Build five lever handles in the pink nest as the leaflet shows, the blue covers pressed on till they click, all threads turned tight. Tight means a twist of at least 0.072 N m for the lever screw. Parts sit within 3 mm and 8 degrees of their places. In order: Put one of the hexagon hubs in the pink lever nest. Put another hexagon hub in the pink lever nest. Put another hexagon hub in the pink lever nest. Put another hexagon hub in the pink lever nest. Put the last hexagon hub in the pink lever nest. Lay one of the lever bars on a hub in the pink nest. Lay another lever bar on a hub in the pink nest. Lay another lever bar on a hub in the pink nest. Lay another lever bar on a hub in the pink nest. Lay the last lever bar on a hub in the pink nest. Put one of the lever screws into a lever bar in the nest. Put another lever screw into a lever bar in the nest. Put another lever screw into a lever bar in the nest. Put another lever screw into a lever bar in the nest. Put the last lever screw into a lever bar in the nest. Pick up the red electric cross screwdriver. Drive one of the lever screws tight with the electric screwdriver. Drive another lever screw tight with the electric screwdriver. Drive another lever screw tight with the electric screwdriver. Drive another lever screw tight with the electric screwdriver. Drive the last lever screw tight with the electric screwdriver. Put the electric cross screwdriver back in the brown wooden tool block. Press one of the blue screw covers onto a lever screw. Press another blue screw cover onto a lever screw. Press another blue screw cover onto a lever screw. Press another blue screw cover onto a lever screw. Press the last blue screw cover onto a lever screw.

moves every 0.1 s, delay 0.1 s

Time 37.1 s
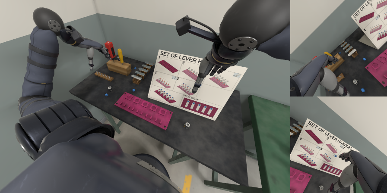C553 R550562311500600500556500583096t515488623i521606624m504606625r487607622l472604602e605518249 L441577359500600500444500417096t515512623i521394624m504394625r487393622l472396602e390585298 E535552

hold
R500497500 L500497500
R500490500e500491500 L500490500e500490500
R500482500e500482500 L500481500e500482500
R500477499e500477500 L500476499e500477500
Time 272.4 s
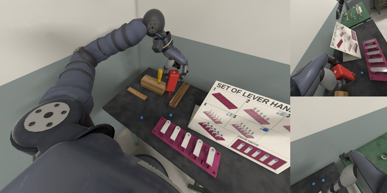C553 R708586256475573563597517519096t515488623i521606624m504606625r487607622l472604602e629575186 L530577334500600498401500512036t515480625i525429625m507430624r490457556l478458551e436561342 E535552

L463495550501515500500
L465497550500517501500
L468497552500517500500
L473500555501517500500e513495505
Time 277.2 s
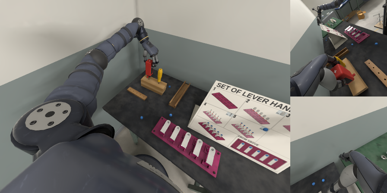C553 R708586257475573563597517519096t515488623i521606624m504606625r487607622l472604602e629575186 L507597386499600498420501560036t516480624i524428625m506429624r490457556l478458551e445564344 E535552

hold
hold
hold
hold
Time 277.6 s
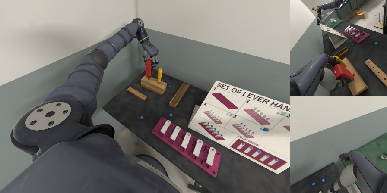C553 R708586256475573563597517519096t515488623i521606624m504606625r487607622l472604602e629575186 L507598386499600497420501560036t516480624i524428625m506429624r490457556l478458551e445565343 E535552

L500501500t501483496i499509498m500508498
Lt501500500i500501500m500501500
Lt500501500i500498500m500499500
Lt500502500i500497500m500497500
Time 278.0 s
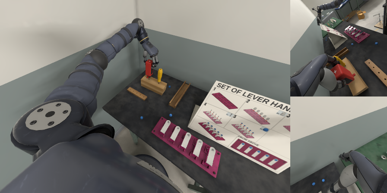C553 R708586256475573563597517519096t515488623i521606624m504606625r487607622l472604602e629575186 L507598386499600497420501560038t516482625i524428625m506429625r490457556l478458551e445565343 E535552

L500499500t500502500i500496500m500496500
Lt500507500i500493500m500492500r500501502l500501501
L500498500t499510500i500490500m500488500r500503503l500500503
Lt499508500r500502506l500501503e498495500
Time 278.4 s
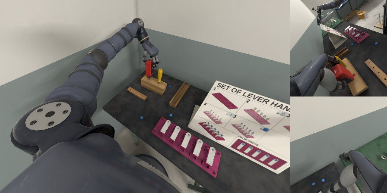C553 R708586256475573563597517519096t515488623i521606624m504606625r487607622l472604602e629575186 L507598386499600497420501560049t516487625i524421625m506422625r490458557l478459552e445565343 E535552

L500498500t499504500r500501504l501502506
L499498500
L499495500r500500502l500500503
L499490500t500499500r500500502l500500502
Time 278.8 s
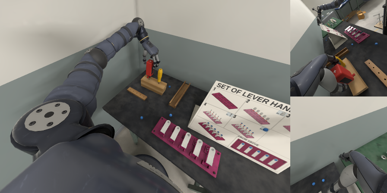C553 R708586256475573563597517519096t515488623i521606624m504606625r487607622l472604602e629575186 L507597386499600497420501560062t515493625i524415625m506415625r490459561l479461558e445563343 E535552

L500484500r500500502
L500479499r500500502
L501477499r500500502
L500477500r500500502
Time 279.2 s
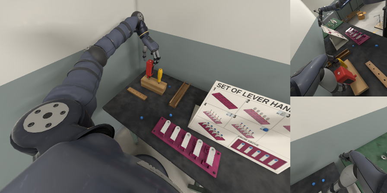C553 R708586256475573563597517519096t515488623i521606624m504606625r487607622l472604602e629575186 L507589386499600498420501560061t515492625i524415625m506415625r490460564l478461559e446561344 E535552

L500481500
L500487500
hold
hold
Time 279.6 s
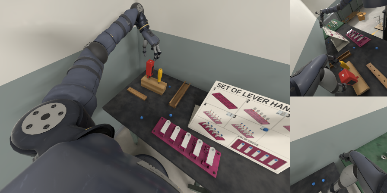C553 R708586256475573563597517519096t515488623i521606624m504606625r487607622l472604602e629575186 L507582386499600498420501560061t515492625i524415625m506415625r490460566l478461559e447557344 E535552

L499500500
hold
Lt500496500i500504500m500504501
L501499499500497500500t500489500i500512500m500512501
L505497499500491500500t500489500i500512500
L516497497500483500500t500489500i500507500m500511500
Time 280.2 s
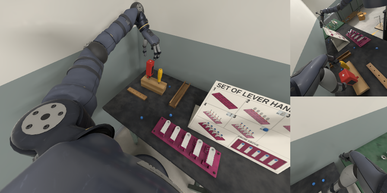C553 R708586256475573563597517519096t515488623i521606624m504606625r487607622l472604602e629575186 L507582386499600497419500558053t515488625i524420625m506419626r490460566l478461559e447557344 E535552

L528498495500476500500t500497500i500505500
L540502495501470500500t500497500
L548508496501466500500t500498499m500502499e498504499
L548515497501464500500t501490498i499505499m500505498r500500498l501500499
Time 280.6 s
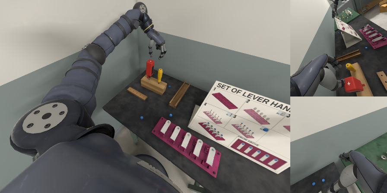C553 R708586256475573563597517519096t515488623i521606624m504606625r487607622l472604602e629575186 L519582384499600498404500528034t515479625i524429625m506430626r490460566l478461559e445559344 E535552

L543521498501464499500t500499500i499500500m500499500r500500501l501500501
L537527497501464499500i500499500r500500501
L531532497501464500500m500497501
L527536497501464500500
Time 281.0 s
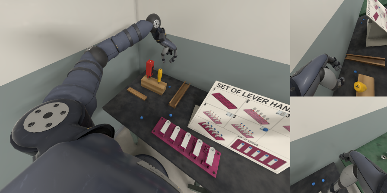C553 R708586257475573563597517519096t515488623i521606624m504606625r487607622l472604602e629575186 L537590384500600498403499475030t515475624i523431625m506430625r490460566l479461560e446562344 E535552

L524538496501464500500
L520542495501464500500
L516544496501464500500
L512547496501464501500e528518497
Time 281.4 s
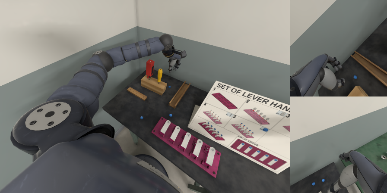C553 R708586257475573563597517519096t515488623i521606624m504606625r487607622l472604602e629575186 L547606382501600499429500429032t515477624i524430625m506430625r490460566l479461560e452567344 E535552

L509548497501465501500e529519495
L503547500501469501500e527522493
L498545501500473501500e522521492
L495534502500482500500e513515494
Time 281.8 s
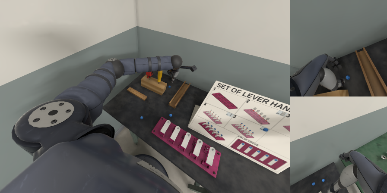C553 R708586257475573563597517519096t515488623i521606624m504606625r487607622l472604602e629575186 L551626381500600500472500404032t515477624i524430625m506430625r490460566l479461560e464576342 E535552

L494521503501490500500
L496509503
hold
L500500499500500500500
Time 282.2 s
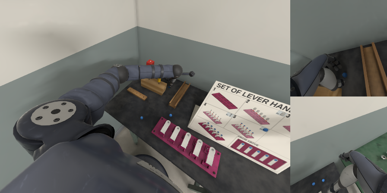C553 R708586256475573563597517519096t515488623i521606624m504606625r487607622l472604602e629575185 L549637382500600500490500400032t515477624i524430625m506430625r490460566l479461560e468580340 E535552

hold
L500501500
L500507500
L500514500
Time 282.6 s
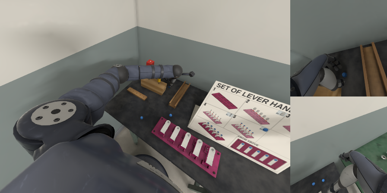C553 R708586256475573563597517519096t515488623i521606624m504606625r487607622l472604602e629575186 L549637382500600500490500400032t515477624i524430625m506430625r490460566l479461560e467581340 E535552

L500517500
L500515500
L500509500
L499503500
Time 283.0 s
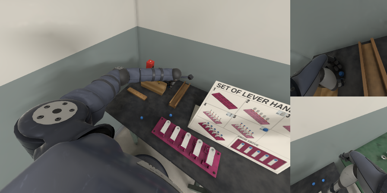C553 R708586256475573563597517519096t515488623i521606624m504606625r487607622l472604602e629575186 L550644382500600500490500400032t515477624i524430625m506430625r490460566l479461560e468584339 E535552

hold
Lt500499500
Lt500495500i500504500m500504500
Lt500494500m500505500
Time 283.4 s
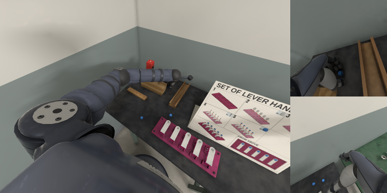C553 R708586257475573563597517519096t515488623i521606624m504606625r487607622l472604602e629575186 L550644382500600500490500400032t515477624i524430625m506430625r490460566l479461560e468584339 E535552

Li500505500m500505500
L500501501t500494500i500505500m500505500
Lt500495500i500505500m500505500
Lt500494500i500505500m500505500
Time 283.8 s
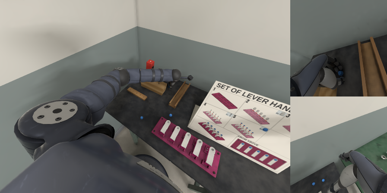C553 R708586257475573563597517519096t515488623i521606624m504606625r487607622l472604602e629575186 L550644382500600500490500400021t515472625i524436625m506436625r490460566l479461560e468584339 E535552

Lt500493499i500505500m500505500
Lt500493499i500505500m500505500
Lt500494499i500505500m500505500
Lt500498499i500501499m500501499
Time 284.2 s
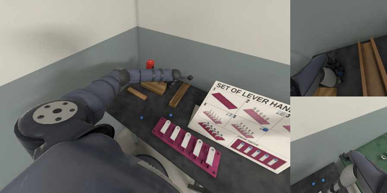C553 R708586257475573563597517519096t515488623i521606624m504606625r487607622l472604602e629575186 L550644382500600500490500400011t515468625i524442626m506442626r490460566l479461560e469584339 E535552

Lt500493498i499502499m500502498r500500498l500500498
Lr500500497
Ll500500497
Lr500500497
Lt501494498i500503499r500500497l500500498
Ll500500498
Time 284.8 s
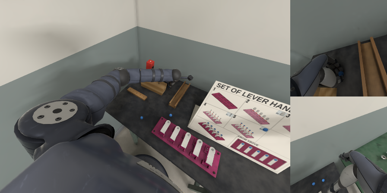C553 R708586257475573563597517519096t515488623i521606624m504606625r487607622l472604602e629575186 L550644382500600500490500400010t515467624i523442625m507442625r490460563l479461557e469584339 E535552

Lr500499498l500500498
L500500501
L500495500r499499498l500499498
L501487498500501500500
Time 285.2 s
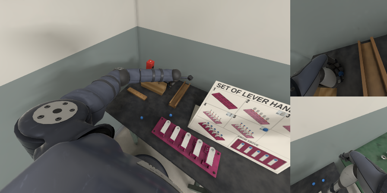C553 R708586257475573563597517519096t515488623i521606624m504606625r487607622l472604602e629575186 L550644382500600500490500400010t515467624i524442625m507442625r490459560l479460555e469584339 E535552

L504476489500505500500
L508470476500508500500e495486506
L510469461500510500500
L512470450500512500500
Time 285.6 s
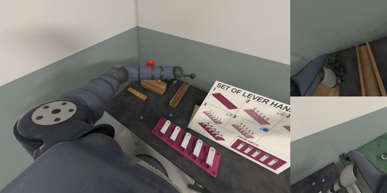C553 R708586256475573563597517519096t515488623i521606624m504606625r487607622l472604602e629575185 L551635377500600500484500401010t515467624i524442625m507442625r490459559l478459553e467580340 E535552

L510474444499512500500
L508479441499511501500
L506483440499511501500e507497500
L504485439499511500500e510497499
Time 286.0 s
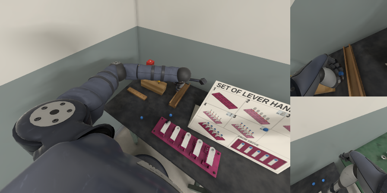C553 R708586257475573563597517519096t515488623i521606624m504606625r487607622l472604602e629575186 L556624354500600500468500405010t515467624i524442625m507442625r490459559l478459553e467578341 E535552

L503487438499511500500e513499498
L503490437499511500500e518502496
L504494437500512500500e523504494
L506496437500512501500e528505492
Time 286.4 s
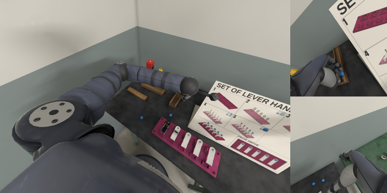C553 R708586256475573563597517519096t515488623i521606624m504606625r487607622l472604602e629575186 L558618328501600500453500412010t515467624i524442625m507442625r490459559l478459553e472577340 E535552

L509499438499512501500e533506489
L512502438499513500500e536507485
L517505440499514500500e539508481
L522508443500514500500e540507478
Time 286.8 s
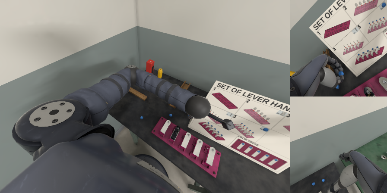C553 R708586257475573563597517519096t515488623i521606624m504606625r487607622l472604602e629575186 L561618301500600500437500422010t515467624i524442625m507442625r490459559l478459553e486580336 E535552

L528512446500515500500e540507474
L532515450499515500500e537507472
L532517458499513500500e530506475
L528517467500511499500
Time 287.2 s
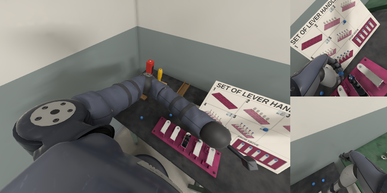C553 R708586257475573563597517519096t515488623i521606624m504606625r487607622l472604602e629575186 L573623278500600500422500438010t515467624i524442625m507442625r490459559l478459553e503583325 E535552

L519514479500508499500
L510510488499504499500
L504505496
L501502499
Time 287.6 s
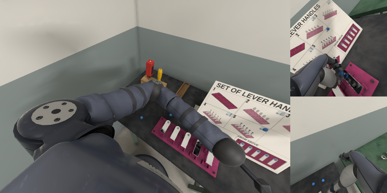C553 R708586257475573563597517519096t515488623i521606624m504606625r487607622l472604602e629575186 L582629267500600500415500447010t515467624i524442625m507442625r490459559l478459553e510585318 E535552

L500500500500500500500
hold
hold
L500501501
